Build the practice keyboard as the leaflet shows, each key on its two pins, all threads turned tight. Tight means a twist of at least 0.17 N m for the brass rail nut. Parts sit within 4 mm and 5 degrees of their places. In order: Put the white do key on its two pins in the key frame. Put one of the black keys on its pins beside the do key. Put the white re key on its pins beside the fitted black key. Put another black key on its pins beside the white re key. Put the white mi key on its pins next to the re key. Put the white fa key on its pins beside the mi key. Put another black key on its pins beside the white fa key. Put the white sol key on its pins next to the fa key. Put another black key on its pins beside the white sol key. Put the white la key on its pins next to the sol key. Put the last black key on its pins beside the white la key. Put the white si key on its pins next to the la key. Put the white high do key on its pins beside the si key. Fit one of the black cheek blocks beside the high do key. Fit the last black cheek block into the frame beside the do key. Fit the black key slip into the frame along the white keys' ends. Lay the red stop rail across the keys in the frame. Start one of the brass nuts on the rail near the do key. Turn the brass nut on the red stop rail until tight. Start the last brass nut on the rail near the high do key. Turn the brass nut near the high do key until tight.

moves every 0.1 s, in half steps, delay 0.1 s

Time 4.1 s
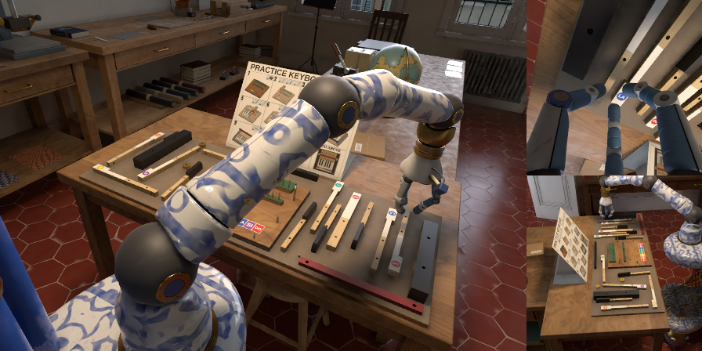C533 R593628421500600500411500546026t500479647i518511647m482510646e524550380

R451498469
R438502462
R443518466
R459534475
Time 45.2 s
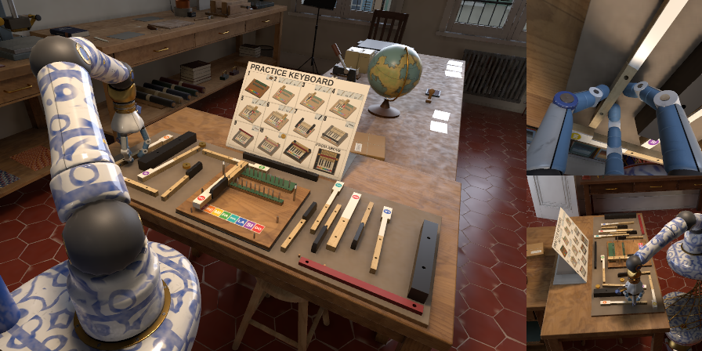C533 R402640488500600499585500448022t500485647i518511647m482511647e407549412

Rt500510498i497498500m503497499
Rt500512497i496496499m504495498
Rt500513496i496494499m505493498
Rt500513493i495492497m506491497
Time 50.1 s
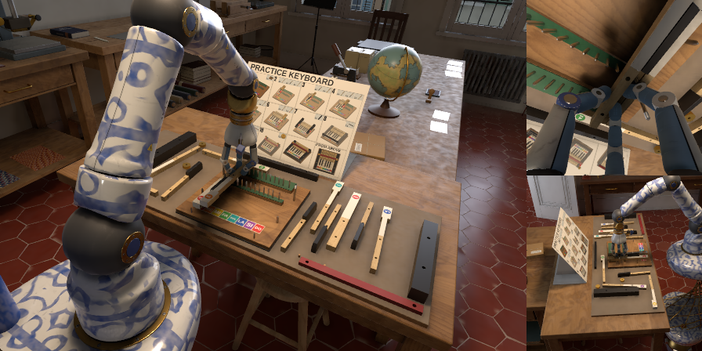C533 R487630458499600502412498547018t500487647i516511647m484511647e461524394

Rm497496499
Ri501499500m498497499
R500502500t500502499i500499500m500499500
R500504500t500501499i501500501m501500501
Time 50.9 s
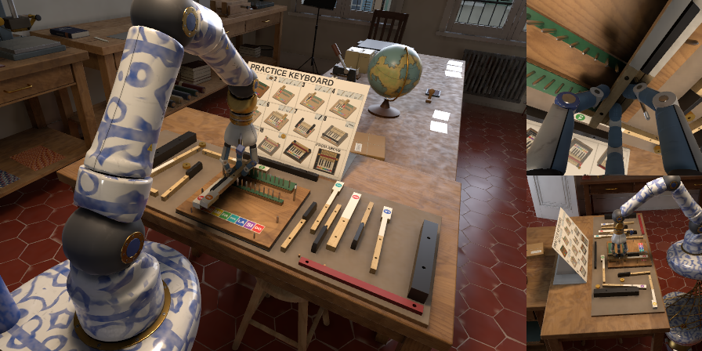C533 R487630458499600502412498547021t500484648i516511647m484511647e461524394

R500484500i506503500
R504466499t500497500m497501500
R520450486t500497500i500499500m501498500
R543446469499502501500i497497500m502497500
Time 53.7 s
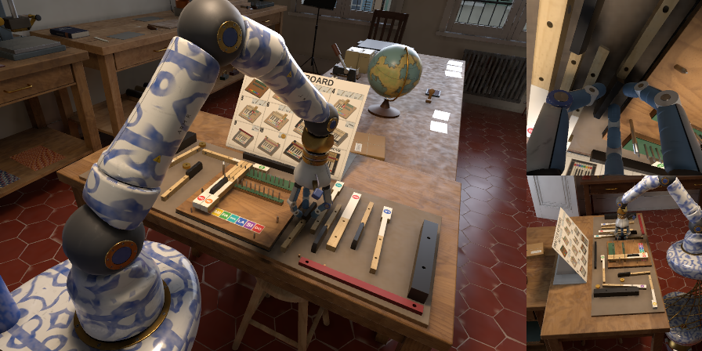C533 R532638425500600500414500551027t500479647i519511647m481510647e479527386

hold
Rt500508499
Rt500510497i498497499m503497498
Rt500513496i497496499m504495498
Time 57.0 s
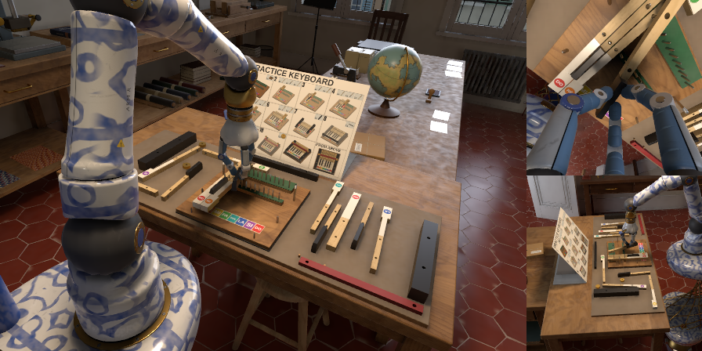C533 R486619439500600501597500478014t500489647i514510648m486510646e446515381

R487518504500528500500
R497514500
hold
hold
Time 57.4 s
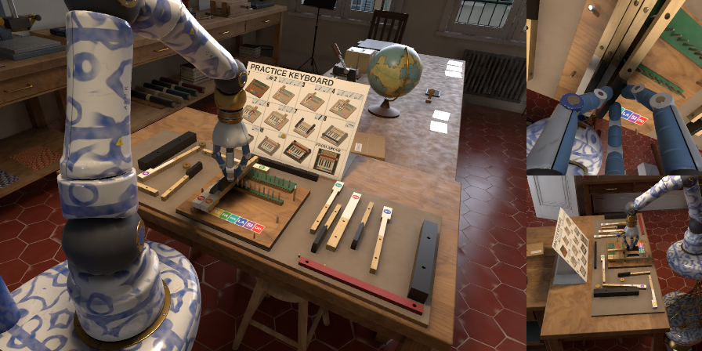C533 R482622440501600501588500453014t500489647i514510648m486510646e444516382

hold
R500504500503498497500
R499508501
R499508501501498499500
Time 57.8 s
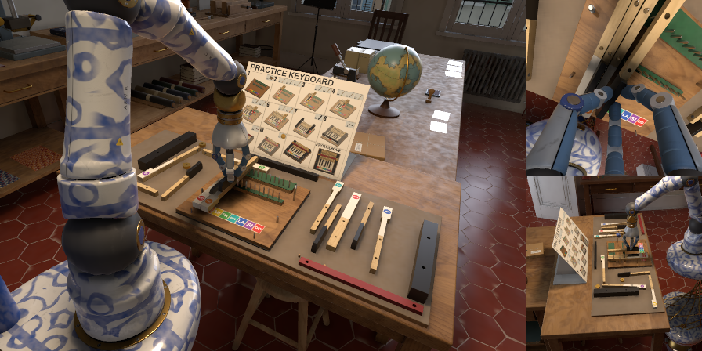C533 R482622440502600502589500454014t500489647i514510648m486510646e444515382

R500506500501498499500
hold
R499502499
R500508500
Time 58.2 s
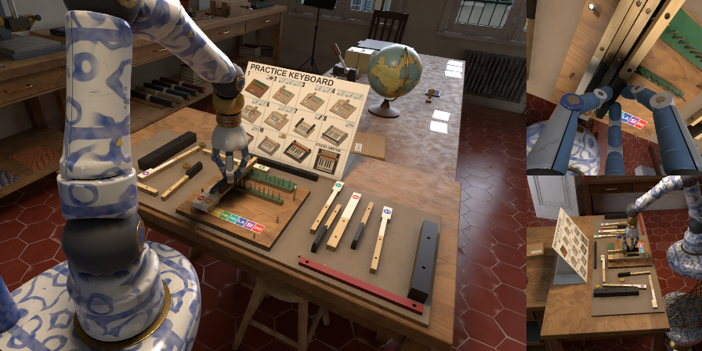C533 R482623440502600503589499455014t500489647i514510648m486510646e444516382

R500510500
R500510500
R500508500e493504510
hold
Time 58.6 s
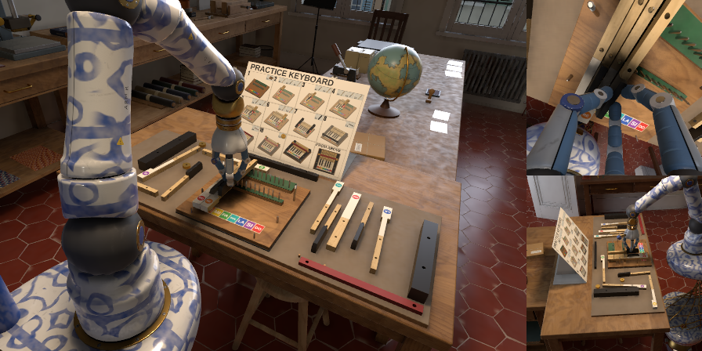C533 R482626441502600503589499455014t500489647i514510648m486510646e444516383

R500502500
hold
hold
R500506500
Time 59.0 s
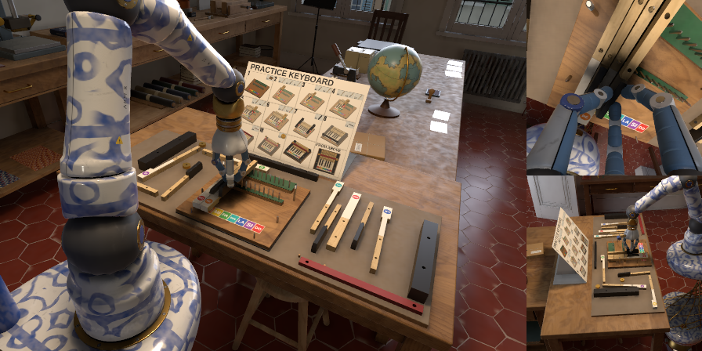C533 R482626441502600503589499455014t500489647i514510648m486510646e443516384

R500514500
R500512500
hold
hold
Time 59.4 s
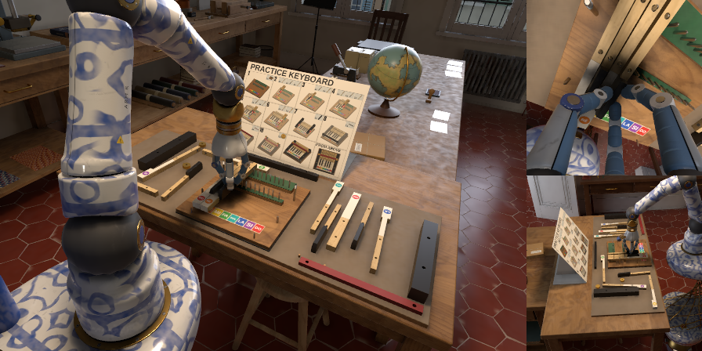C533 R482628441502600503589499455014t500489647i514510648m486510646e443517385

Rt500501499i501499499m500499500
R500500500t500501500i500499500
Rt500500499i501500500m499500500
Rt500500499i501500500m499500500
R501498499t500499499i502501500m498501500
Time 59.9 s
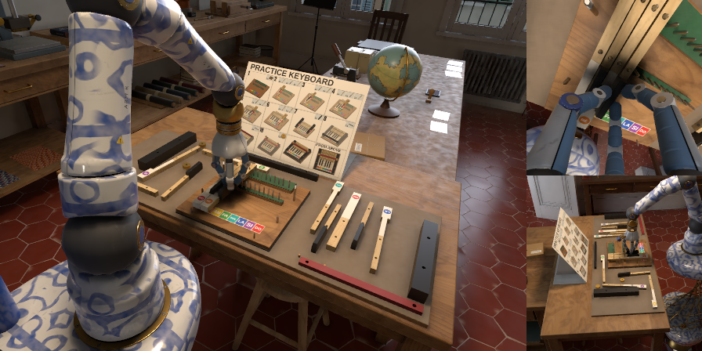C533 R482628441502600503589499455017t500487648i515511648m485510646e443517385

R501494499t500498500i503501500m497501500
R500480500t500494500i505502500m494503500
R496466501500498500500t500490499i505502499m493503500
R476452504500484500500t500492499i503500499m495501500
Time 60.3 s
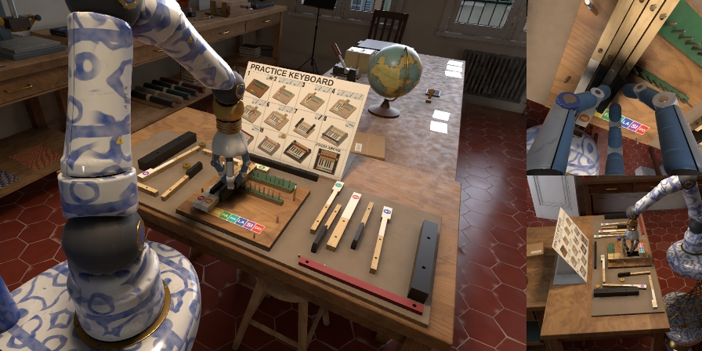C533 R482627441502600503589499455022t500485647i518512648m482512646e443516384

R449444508500464500500i501499499m499499500
R412464514497438500500m502498500
R383486518497418500500
R367500522496408501500
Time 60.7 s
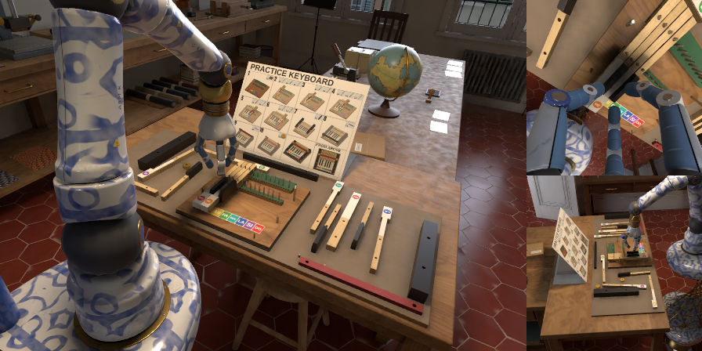C533 R472617442502600503598499479031t500477646i520512646m479512646e442513376

R366500521497406503500
R364500522497406503500
R368500521499408501500
R371504521499410501500
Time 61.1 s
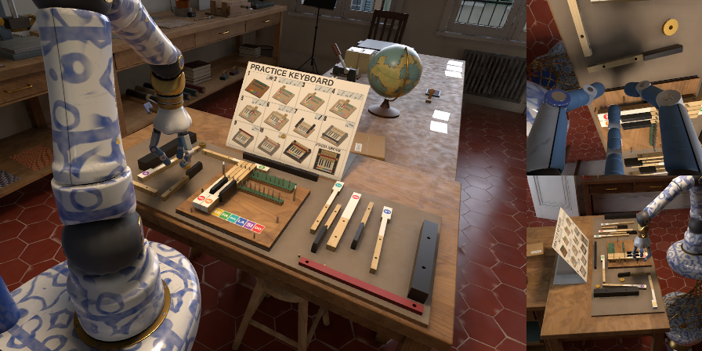C533 R443617447500600501589499546030t500477646i520512646m480511646e437513376

R381514519497418500500
R419540512499446501500
R463562505500474503500
R492560500
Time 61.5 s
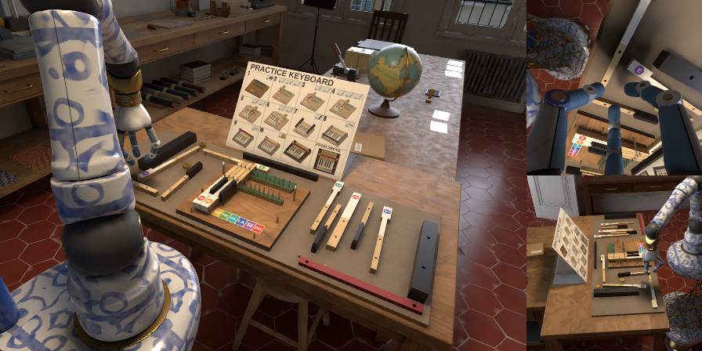C533 R420621451501600500550500587030t500477646i520512646m480511646e431516382

R500546500
R500524500
hold
hold
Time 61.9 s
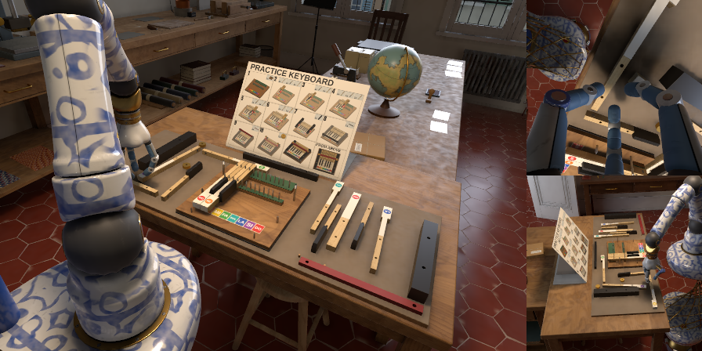C533 R418631451500600500547500588030t500477646i520512646m480511646e429519387

hold
R500510500
R499520499
R499530499
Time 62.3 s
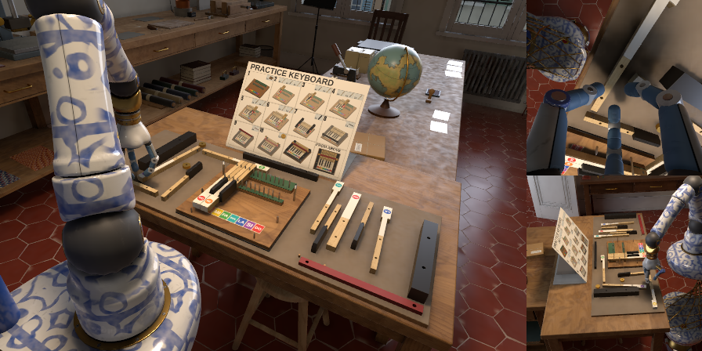C533 R418632451500600500547500588030t500477646i520512646m480511646e429519387

R499536499
R500532500
R501522499
R501510499
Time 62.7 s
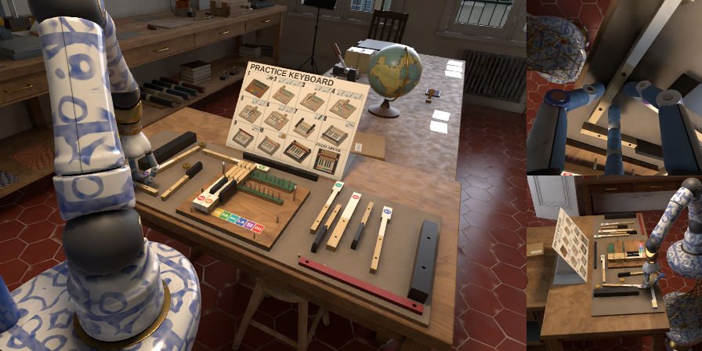C533 R418638451500600500547500588030t500477646i520512646m480511646e428521391

hold
R500500500
hold
Rt500510500i496498500m503498500
Rt500511500
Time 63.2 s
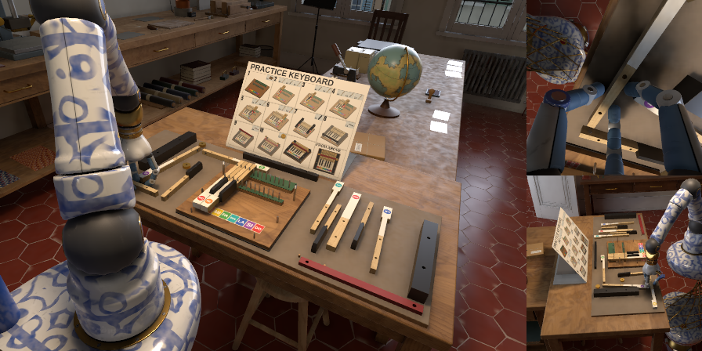C533 R418640451500600500547500588030t500477646i520512646m480511646e427522392

Rt500510500
Rt500508499m502499500
Rt500510498i498498500m503497500
Rt500512497i498496500m504496500
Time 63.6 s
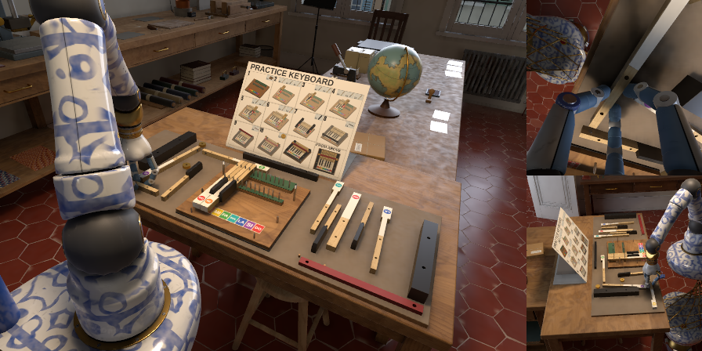C533 R418640451500600500547500588021t500486648i517511647m482512647e427522392

Rt500513495i497494499m505493498
Rt500513493i497491498m505491497
Rt500513492i496489497m505489496
Rt500513491i496488496m504488495
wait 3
R500482500
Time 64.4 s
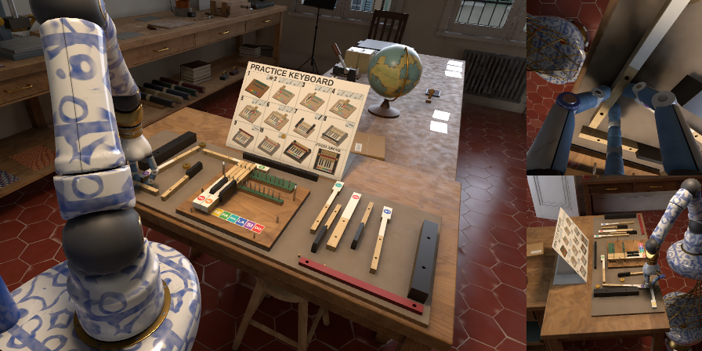C533 R418640451500600500547500588019t500486647i517510647m483510647e428522392

R500462500
R501432499
R506414500499498499500
R530416502499484499500
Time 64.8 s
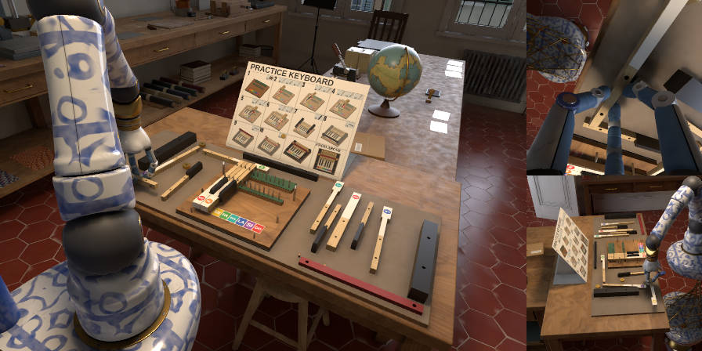C533 R418632451500600500547500588019t500486647i517510647m483510647e429519387

R558434505500464500500
R595464508500444500500
R620488508500428500500
R633498509500420500500
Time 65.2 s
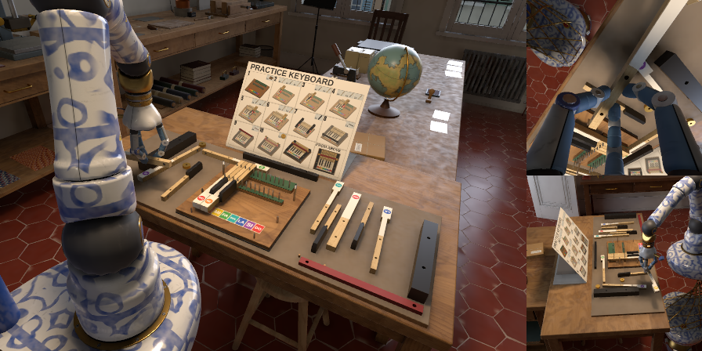C533 R430618451500600500524500597019t500486647i517510647m483510647e435515381

R633500509500420500500
R633500509499420499500e535508519
R633500509501418499500e537512523
R633500509501418499500
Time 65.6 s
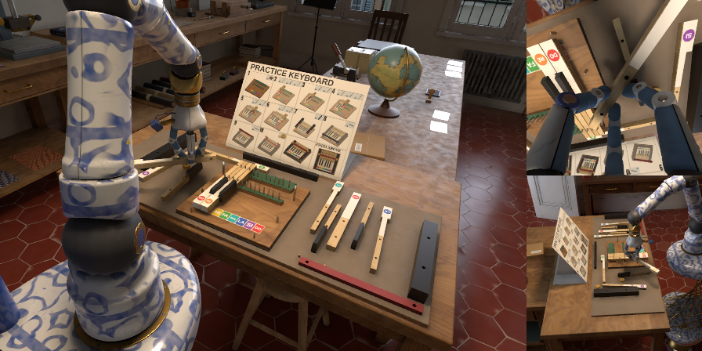C533 R458618453499600500467500594019t500486647i517510647m483510647e444516383

R631500508501420499500
R616510506500430497500
R596518506500442497500
R558526505501464499500
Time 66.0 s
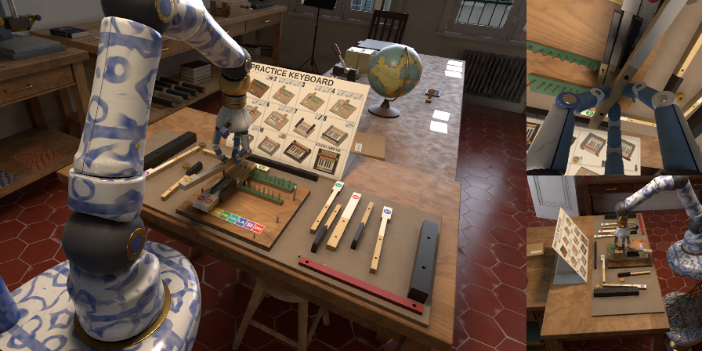C533 R486619454499600500421500561019t500486647i517510647m483510647e455520389

R523530503501484499500
R503520500
hold
hold
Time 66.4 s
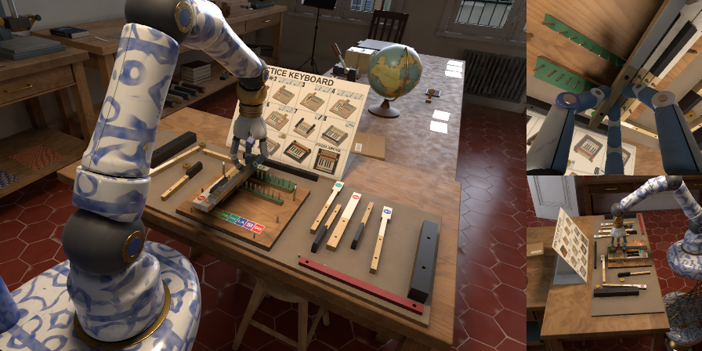C533 R493624455500600500412500547019t500486647i517510647m483510647e460523392

hold
R497506503499500499500
R497514503496502499500
R497514503
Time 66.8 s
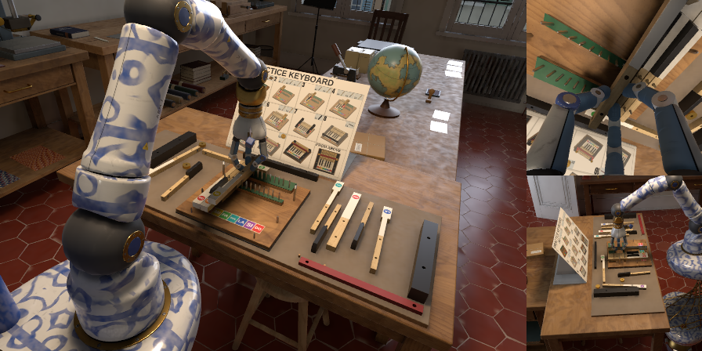C533 R493625455500600499412500547019t500486647i517510647m483510647e459523393

R500512500
R501510499
R500512500
R500514500
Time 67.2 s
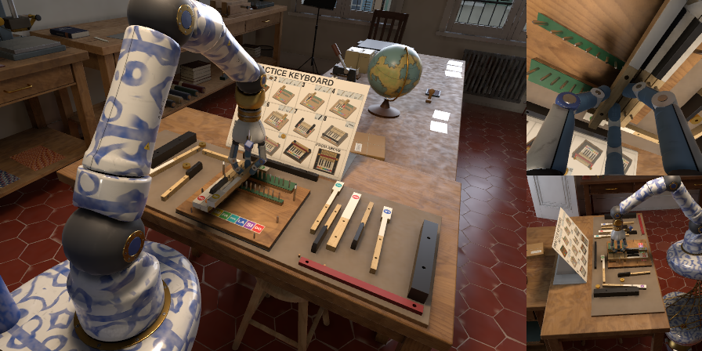C533 R493628455500600498412501548019t500486647i517510647m483510647e460524394

R500514500
R500510500
hold
Rt500503499i500500499m500499500
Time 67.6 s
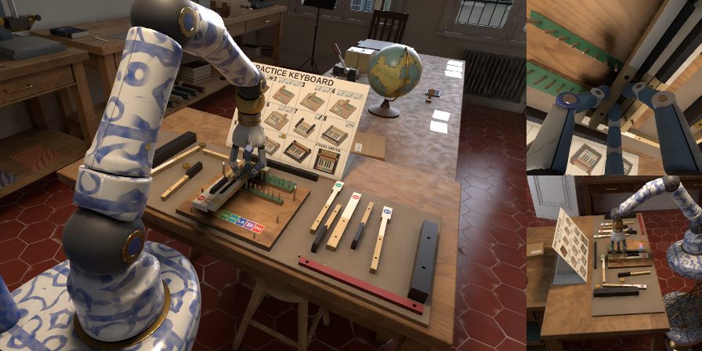C533 R493630456500600498412501548019t500486647i517510647m484510646e460525396

Rt500505499
Rt500505499
Rt500502499i499499500m500499500
R500502500t500500499i500499500m499500500
